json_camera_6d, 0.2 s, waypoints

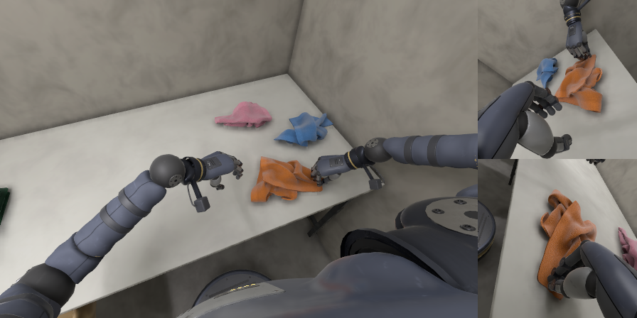R 295 86 750, 0 57 82, -99 -11 7, 0, tips 15 40 126, 21 49 125, 4 51 126, -12 52 122, -28 50 109. L -29 65 624, 17 46 87, -80 58 -16, 42, tips 15 -18 124, 21 -75 125, 4 -75 125, -13 -76 122, -27 -78 109. Base. Head -20 55. Camera 1482, 0 -57 -82
{"right": {"position": [0.295, 0.086, 0.750], "rotation": [-0.131, 0.816, -0.564, -0.991, -0.108, 0.074], "gripper": 0.000, "thumb": [0.015, 0.040, 0.126], "index": [0.021, 0.049, 0.125], "middle": [0.004, 0.051, 0.126], "ring": [-0.012, 0.052, 0.122], "little": [-0.028, 0.050, 0.109]}, "left": {"position": [-0.029, 0.065, 0.624], "rotation": [0.581, 0.667, -0.466, -0.797, 0.583, -0.159], "gripper": 0.042, "thumb": [0.015, -0.018, 0.124], "index": [0.021, -0.075, 0.125], "middle": [0.004, -0.075, 0.125], "ring": [-0.013, -0.076, 0.122], "little": [-0.027, -0.078, 0.109]}, "base": [0.000, 0.000, 0.000], "head": [-0.348, 0.961]}

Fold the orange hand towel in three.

{"right": {"position": [0.296, 0.088, 0.752], "rotation": [-0.130, 0.814, -0.566, -0.992, -0.106, 0.074], "gripper": 0.000, "thumb": [0.017, 0.060, 0.118], "index": [0.020, 0.040, 0.122], "middle": [0.004, 0.046, 0.123], "ring": [-0.012, 0.047, 0.122], "little": [-0.028, 0.049, 0.109]}, "left": {"position": [-0.029, 0.065, 0.625], "rotation": [0.581, 0.667, -0.466, -0.797, 0.583, -0.160], "gripper": 0.042, "thumb": [0.015, -0.018, 0.124], "index": [0.021, -0.075, 0.125], "middle": [0.004, -0.075, 0.125], "ring": [-0.013, -0.076, 0.122], "little": [-0.027, -0.078, 0.109]}, "base": [0.000, 0.000, 0.000], "head": [-0.348, 0.961]}
